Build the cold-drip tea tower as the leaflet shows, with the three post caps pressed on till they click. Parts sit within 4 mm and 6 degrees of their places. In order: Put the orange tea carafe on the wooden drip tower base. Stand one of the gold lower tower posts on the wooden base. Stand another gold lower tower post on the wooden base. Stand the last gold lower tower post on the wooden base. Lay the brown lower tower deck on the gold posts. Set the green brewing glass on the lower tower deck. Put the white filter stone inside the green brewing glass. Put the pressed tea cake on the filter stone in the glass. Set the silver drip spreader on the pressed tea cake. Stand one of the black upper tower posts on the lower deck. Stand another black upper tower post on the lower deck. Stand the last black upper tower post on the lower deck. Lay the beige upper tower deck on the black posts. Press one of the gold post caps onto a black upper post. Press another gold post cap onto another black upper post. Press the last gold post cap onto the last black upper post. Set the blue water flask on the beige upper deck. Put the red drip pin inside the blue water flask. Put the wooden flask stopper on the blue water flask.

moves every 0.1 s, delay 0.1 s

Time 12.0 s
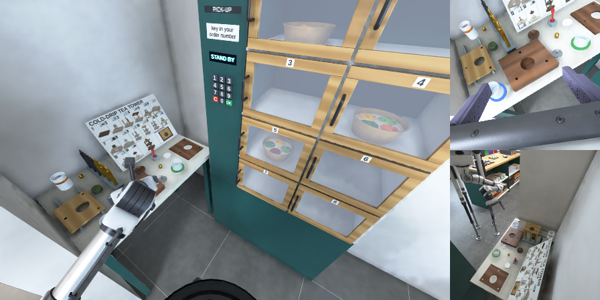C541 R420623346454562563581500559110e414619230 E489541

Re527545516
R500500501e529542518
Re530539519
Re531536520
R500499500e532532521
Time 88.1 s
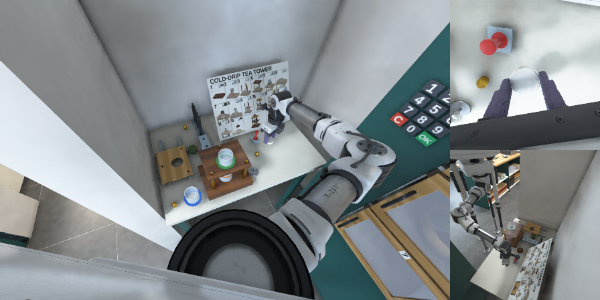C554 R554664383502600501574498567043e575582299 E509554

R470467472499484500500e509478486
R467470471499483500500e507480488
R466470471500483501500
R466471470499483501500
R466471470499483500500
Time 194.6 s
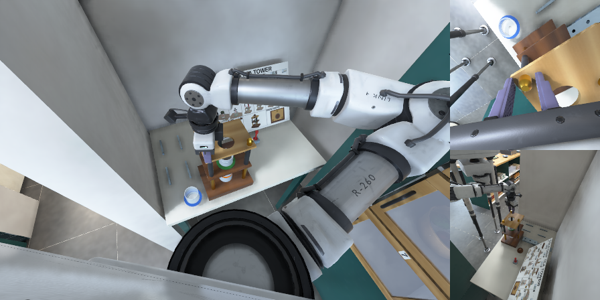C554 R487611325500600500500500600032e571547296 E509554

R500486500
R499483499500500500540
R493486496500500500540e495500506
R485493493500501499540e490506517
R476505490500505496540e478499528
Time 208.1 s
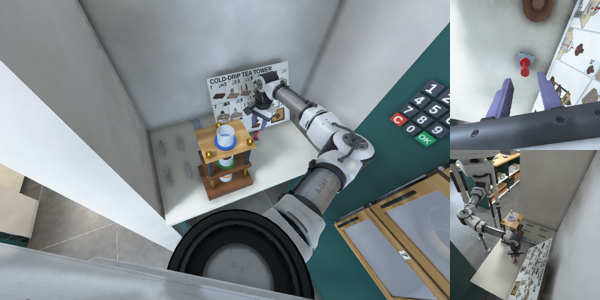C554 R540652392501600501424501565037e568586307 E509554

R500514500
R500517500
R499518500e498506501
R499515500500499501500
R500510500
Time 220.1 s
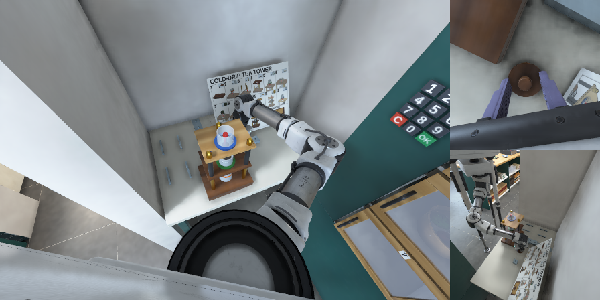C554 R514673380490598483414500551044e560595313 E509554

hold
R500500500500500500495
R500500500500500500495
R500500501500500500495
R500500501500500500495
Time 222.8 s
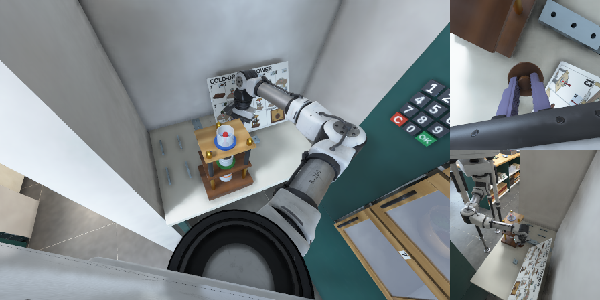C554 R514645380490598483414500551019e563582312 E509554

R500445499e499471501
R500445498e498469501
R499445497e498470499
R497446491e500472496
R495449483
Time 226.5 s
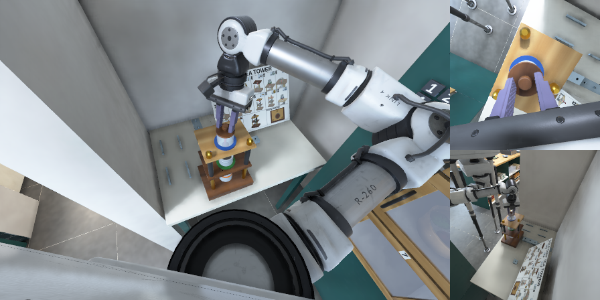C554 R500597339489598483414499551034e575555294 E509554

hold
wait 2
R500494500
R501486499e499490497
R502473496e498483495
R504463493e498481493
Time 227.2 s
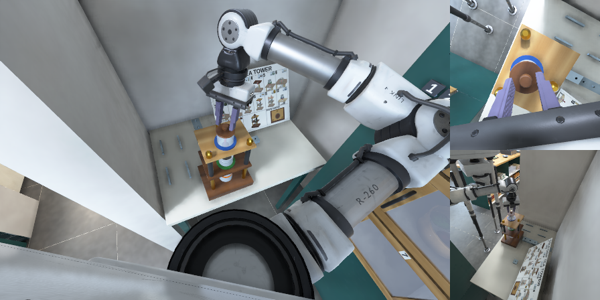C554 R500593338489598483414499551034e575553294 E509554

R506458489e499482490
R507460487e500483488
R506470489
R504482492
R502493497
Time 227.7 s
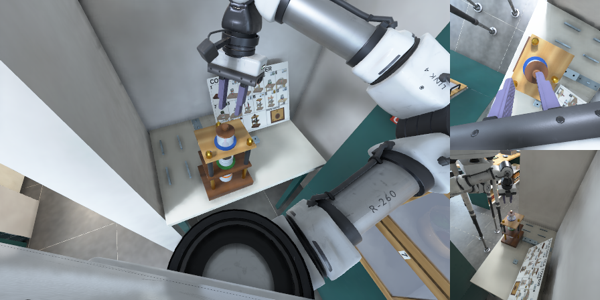C554 R502574333489598483414499551034e575544289 E509554

R501498499
hold
hold
R500500500
hold
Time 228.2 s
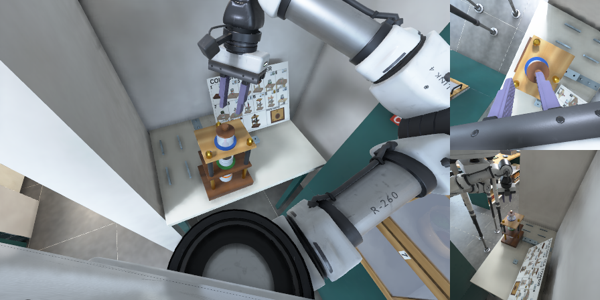C554 R503573332489598483414499551034e575544288 E509554

hold
hold
hold
hold
hold
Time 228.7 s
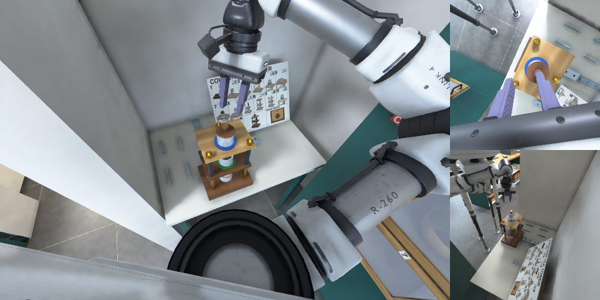C554 R503573332489598483414499551034e575544288 E509554

done
